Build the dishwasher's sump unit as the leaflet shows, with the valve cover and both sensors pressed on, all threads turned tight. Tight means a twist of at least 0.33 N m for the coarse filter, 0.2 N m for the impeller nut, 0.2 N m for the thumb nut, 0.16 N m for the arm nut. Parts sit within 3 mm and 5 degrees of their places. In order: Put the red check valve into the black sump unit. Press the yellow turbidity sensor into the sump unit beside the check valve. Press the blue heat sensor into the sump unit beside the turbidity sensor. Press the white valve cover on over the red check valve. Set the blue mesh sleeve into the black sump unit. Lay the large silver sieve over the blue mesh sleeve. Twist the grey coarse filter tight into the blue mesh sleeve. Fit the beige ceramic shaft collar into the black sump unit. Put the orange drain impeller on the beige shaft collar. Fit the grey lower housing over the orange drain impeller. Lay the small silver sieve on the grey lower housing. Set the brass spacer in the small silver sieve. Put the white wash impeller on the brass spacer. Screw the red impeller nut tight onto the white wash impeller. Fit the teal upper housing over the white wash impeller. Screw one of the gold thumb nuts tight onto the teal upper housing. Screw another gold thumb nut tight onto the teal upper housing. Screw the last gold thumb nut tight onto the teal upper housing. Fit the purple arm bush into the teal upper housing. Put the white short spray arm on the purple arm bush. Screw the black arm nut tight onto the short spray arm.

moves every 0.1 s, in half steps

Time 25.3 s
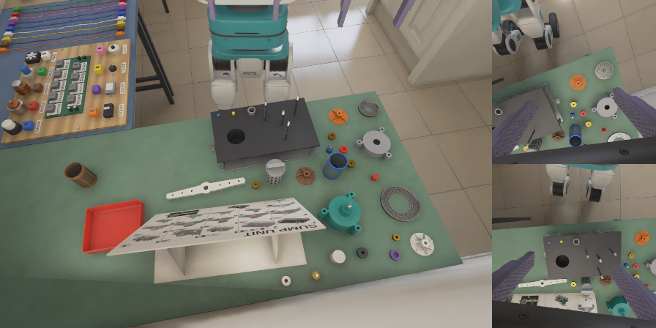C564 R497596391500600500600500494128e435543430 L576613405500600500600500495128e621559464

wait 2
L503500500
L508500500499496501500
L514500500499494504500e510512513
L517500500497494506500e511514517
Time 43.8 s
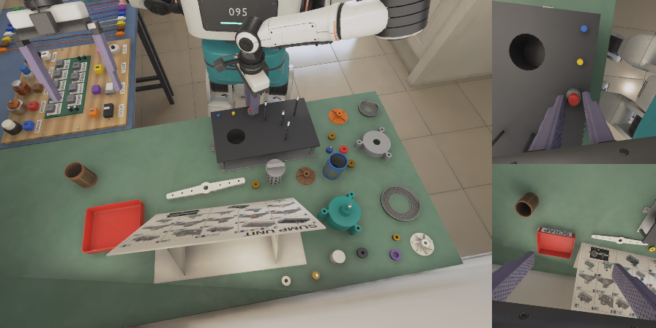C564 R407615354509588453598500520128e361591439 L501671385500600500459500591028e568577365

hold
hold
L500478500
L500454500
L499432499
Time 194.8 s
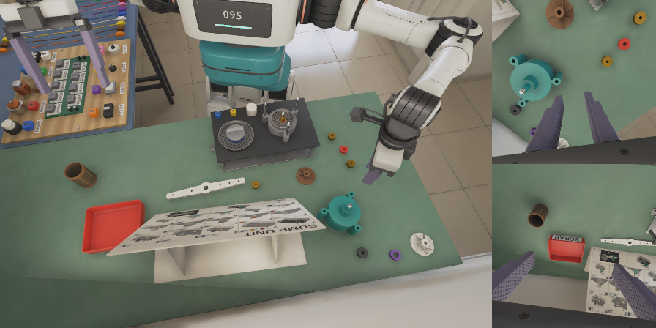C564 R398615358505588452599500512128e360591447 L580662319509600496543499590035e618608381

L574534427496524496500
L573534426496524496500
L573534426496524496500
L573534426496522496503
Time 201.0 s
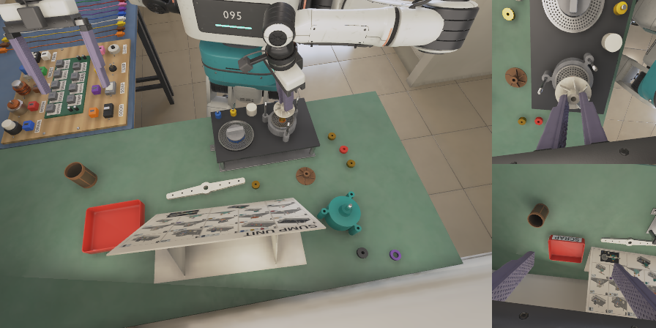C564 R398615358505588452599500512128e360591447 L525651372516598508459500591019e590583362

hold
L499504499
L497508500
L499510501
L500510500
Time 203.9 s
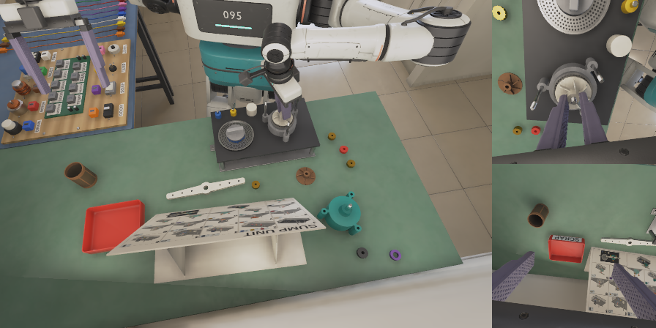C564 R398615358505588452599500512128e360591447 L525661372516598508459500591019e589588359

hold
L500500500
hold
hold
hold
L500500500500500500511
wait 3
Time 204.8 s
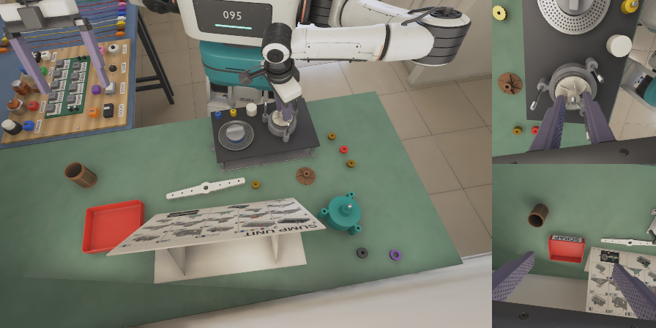C564 R398615358505588452599500511128e360591447 L525661372516598508459500591030e589588359

hold
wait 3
L500482500
L503462500500498500500
L513442496499492501500
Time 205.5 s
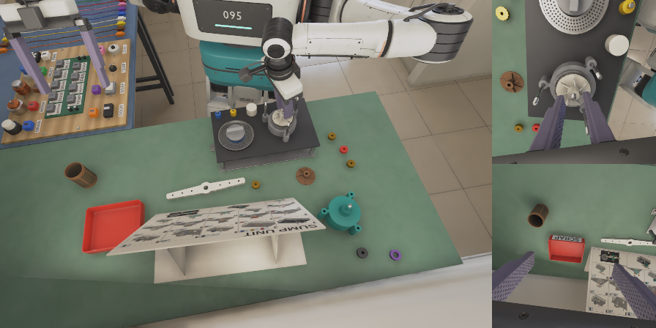C564 R398615358505588452599500512128e360591447 L525657372516598508458500591030e590587360

L528436492497482503504
L555462485496468504500
L578496479497454506506
L585524478497450506500
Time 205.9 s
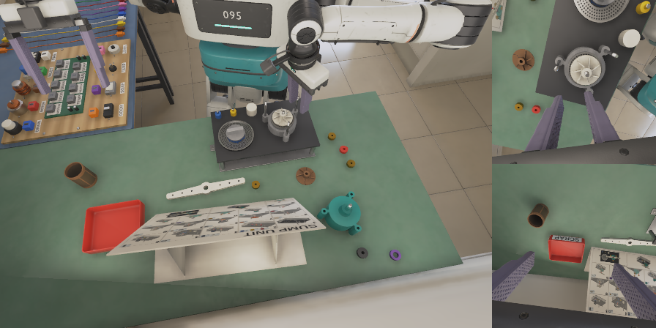C564 R398615358506588452599500512128e360591447 L536649369510599508438500579036e604588371

L584540477496452504503
L581546477493452504500
L581548477491452503500
L581548477493452501500
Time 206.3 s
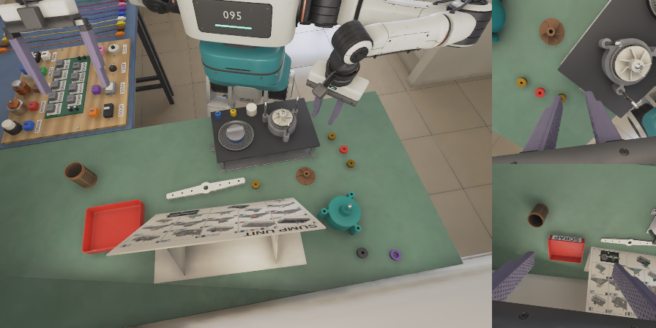C564 R398615358506588452599500512128e360591447 L554658364503600506414499551039e621602388

L579548475493454501504
L577554475493456501500
L569560479492460500500
L555564485493470499500
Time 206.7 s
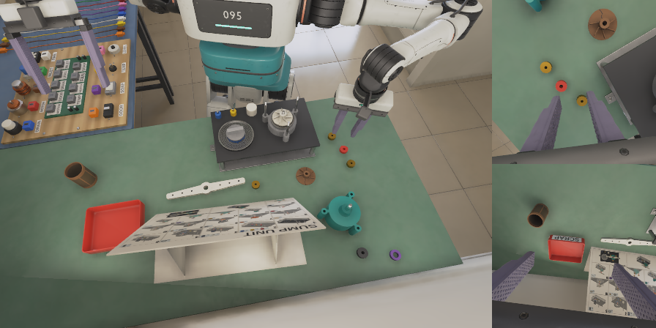C564 R398615358505588452599500512128e360591447 L571670359500600502402499520043e628611405

L537566489496480499500
L518556493497488500500
L506540497
L501520499
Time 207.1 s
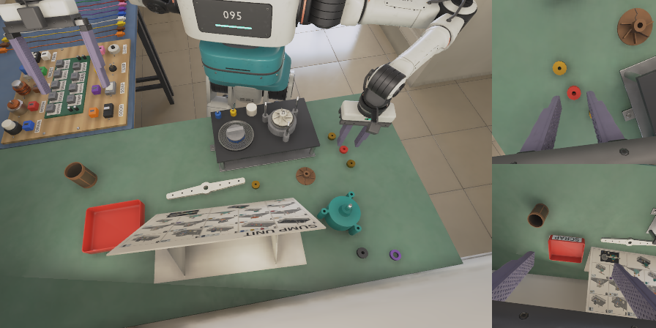C564 R398615358505588452599500512128e360591447 L576682357500600500400500509043e630613410

hold
hold
hold
L499520501
L497542503
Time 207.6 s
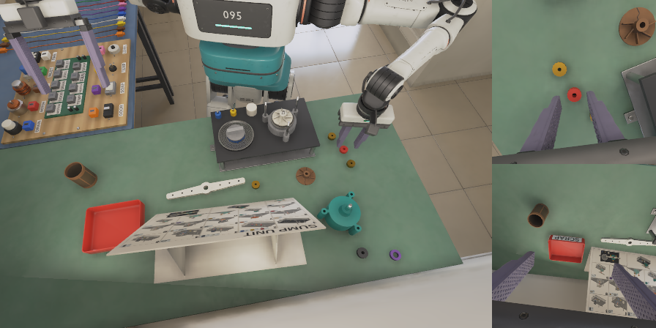C564 R398615358505588452599500512128e360591447 L576684357500600500400500509043e629613410

L499546501
L500538500
L500524500
hold
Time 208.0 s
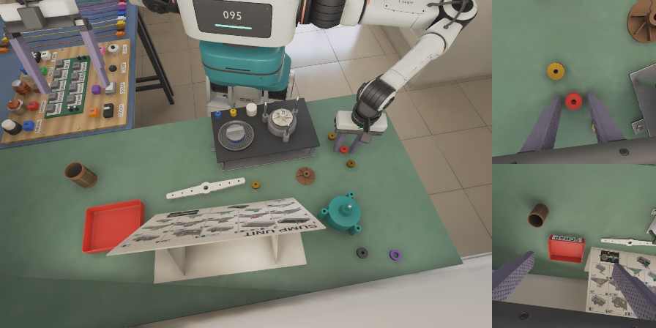C564 R398615358505588452599500512128e360591447 L576693357500600500400500510043e629613409

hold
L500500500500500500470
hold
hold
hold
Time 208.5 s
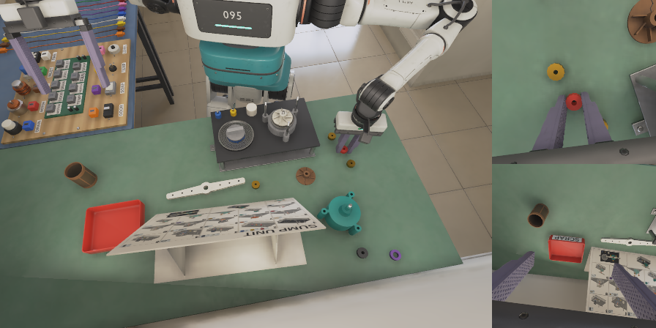C564 R398615358505588452599500512128e360591447 L576693357500600500400500510024e629613409

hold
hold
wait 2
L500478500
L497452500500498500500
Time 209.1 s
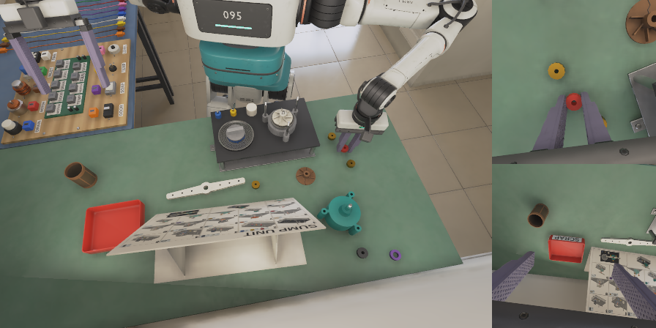C564 R398615358505588452599500512128e360591447 L576690357500600500400500509024e629613410

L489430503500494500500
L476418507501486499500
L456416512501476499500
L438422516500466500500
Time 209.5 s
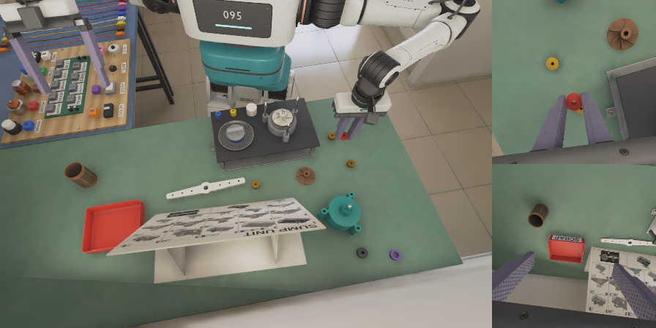C564 R398615358505588452599500511128e360591447 L569672359500600499400500495024e629612407

Re500500500 L423436519500456500500e479464433
L414448523501450501500
L409454525501446501500
L408458526501446501500
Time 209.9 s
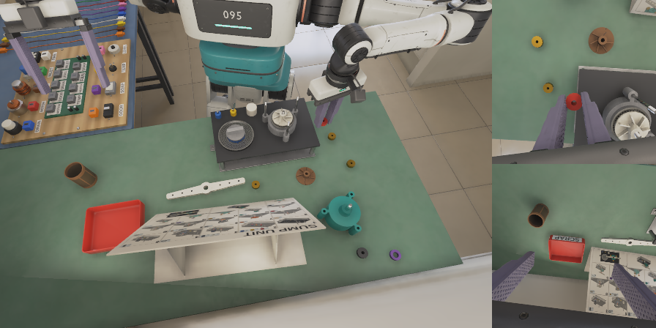C564 R398615358505588452599500511128e360591447 L550660364501600499409500459024e622602390

L406458525501446501500
L406460525501446501500e431430427
L408466523503448503500e428432439
L418478522500454503500e431444450
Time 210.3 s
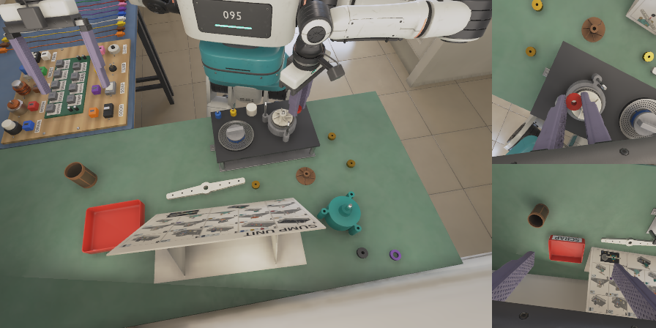C564 R398615358505588452599500511128e360591447 L531652370501600500432501427024e607588374

L440498514500466503500e449466466
L463514508500480503500
L484512504501490501500
L496506501
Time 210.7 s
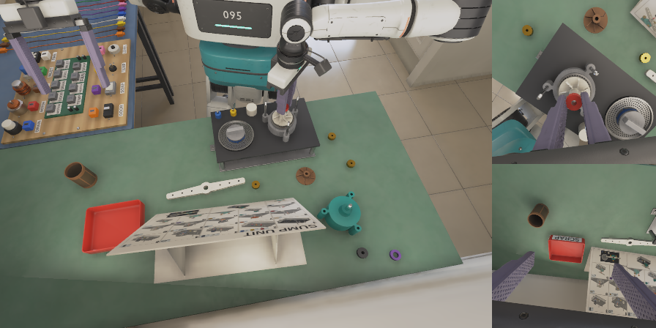C564 R398615358505588452599500512128e360591447 L524654372501600500442500418024e599583368

hold
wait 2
L501502499
L501506499
L500510500
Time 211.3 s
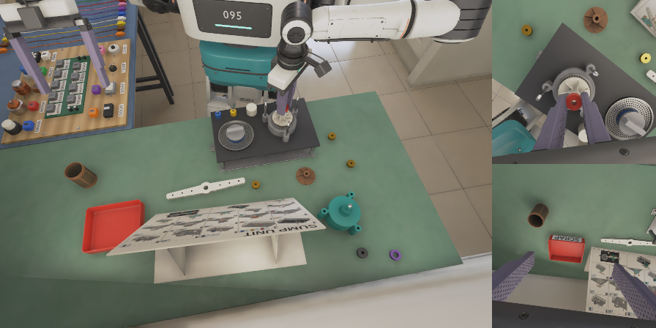C564 R398615358505588452599500512128e360591447 L524655371500600500442500418024e599583368

L500512500
L500512500
L500510500
L500510500
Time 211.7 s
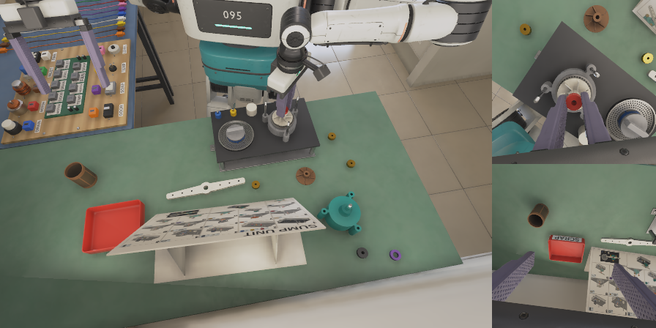C564 R398615358505588452599500512128e360591447 L524657371500600500442500418024e599584368

L500510500
L500508500
hold
L500500500
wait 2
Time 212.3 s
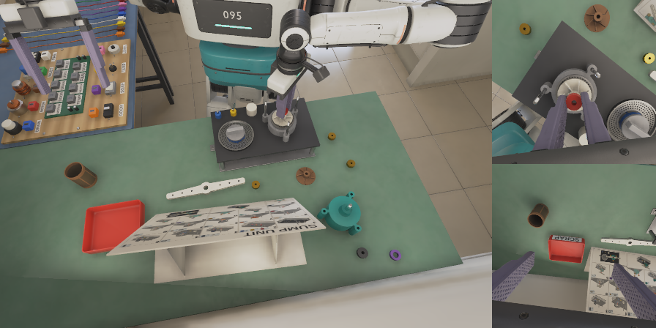C564 R398615358505588452599500511128e360591447 L524658372501600500442500418024e599585367

hold
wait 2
L500500500499508501500
L499500499499546501500
L499500499500586500500
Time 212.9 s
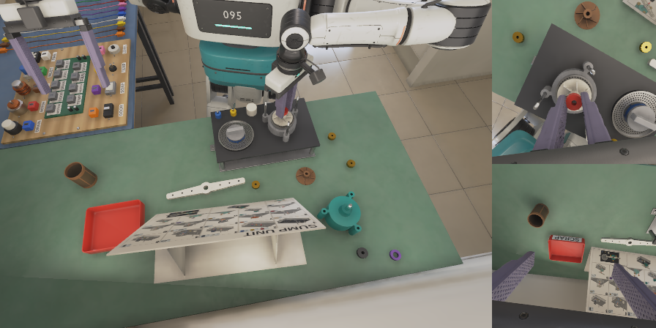C564 R398615358505588452599500512128e360591447 L524658372500600500424500435024e599585367

L500500500501602501500
L500500500501606501500e503514497
L500500500500608500500
L500500500499608501500
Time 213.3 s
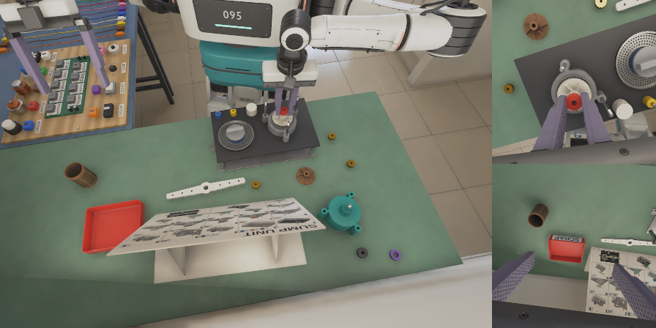C564 R398615358505588452599500512128e360591447 L524658372500600500400500509024e599589366

L500500500500606500500
L500500500500606500500e501512496
L500500500500608500500
L501500499500608500500
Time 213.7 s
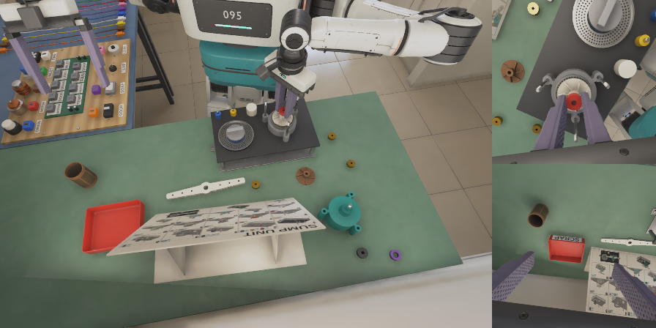C564 R398615358505588452599500512128e360591447 L524658372500600500438500578024e599592364

L501500499500608500500
L501500499500608500500e499514496
L501500499500608500500
L501500499500606500500
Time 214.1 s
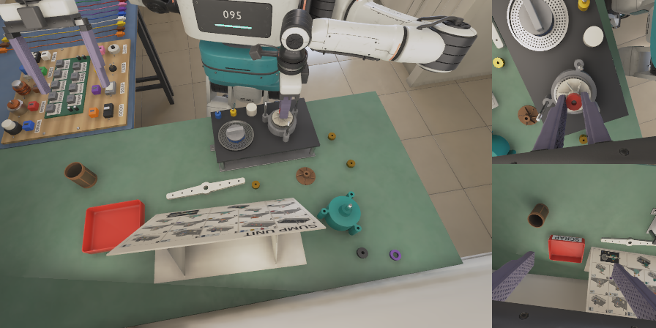C564 R398615358505588452599500511128e360591447 L524658372500600500514500599024e599596363

L501500499500606500500e497510497
L501500499500608500500
L501500499500608500500
L501500499499608499500
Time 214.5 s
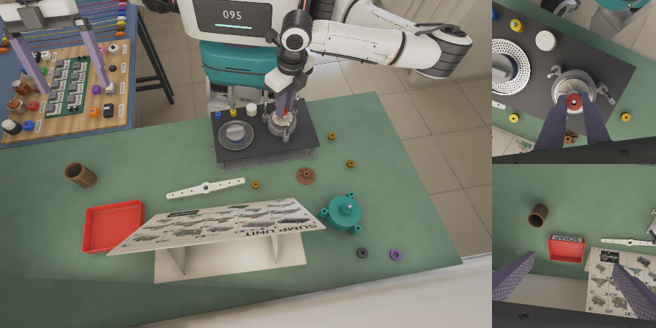C564 R398615358505588452599500512128e360591447 L524658372500600500581500558024e599599362

L500500497499608499500e494508494
L500500497500608500500
L500500497500608500500
L501500499500608500500
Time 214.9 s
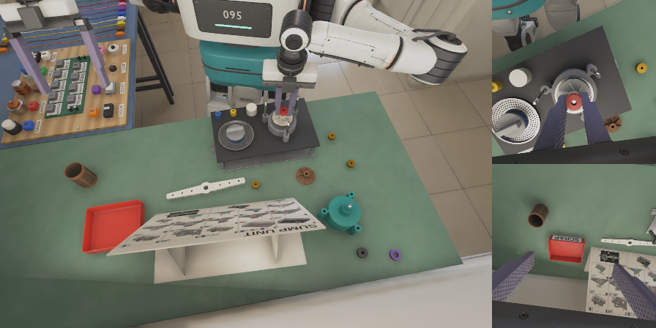C564 R398615358505588452599500512128e360591447 L524658372500600500598500480024e598602361

L500500497499606501500e499512499
L500500497499606501500
L500500497500608500500
L500500497500604500500e494508497
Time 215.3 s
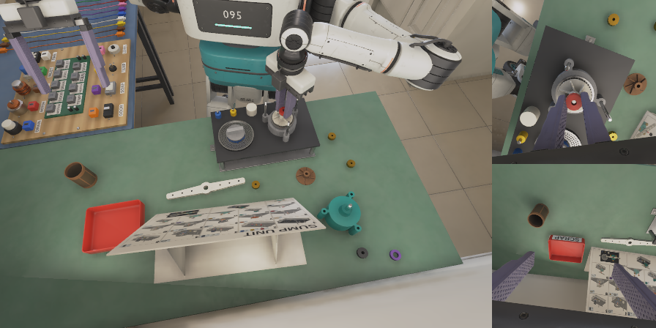C564 R398615358505588452599500512128e360591447 L524658372500600500554500416024e597606360

L500500497500584500500
L500500497500562500510
L500500497500538500500
L499500499499518501500
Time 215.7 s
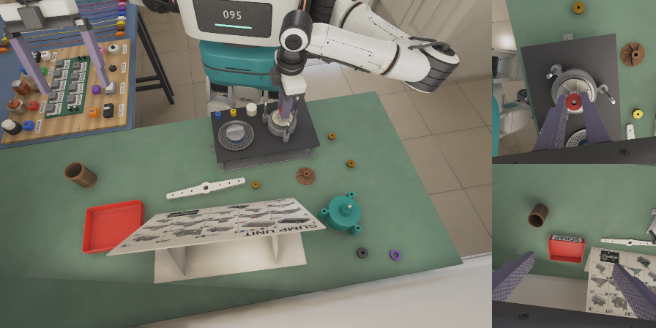C564 R398615358505588452599500512128e360591447 L524658372500600500516500401027e597607360

L499500499499506501500
L500500500500502500500
hold
hold
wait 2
